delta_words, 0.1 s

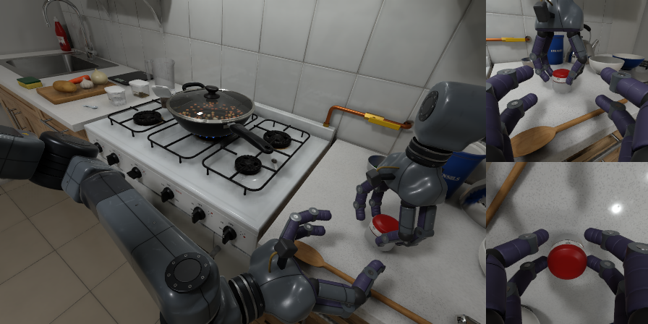R 329 381 327, -1 100 -1, -19 1 98, 48, tips 22 -33 176, 22 33 176, -22 37 177, -22 -37 177. L 201 344 240, 89 0 46, 46 0 -89, 91, tips 22 55 176, 22 -55 176, -22 -54 176, -22 54 176. Camera 1352, 4 58 81, 100 -8 0

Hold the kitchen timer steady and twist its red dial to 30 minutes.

R down 2 tipaway 0t500500500i500500500m500457482r500544482 L up 1 near 1 tipaway 0 close 1t500500500i500500500m500500500r500500500
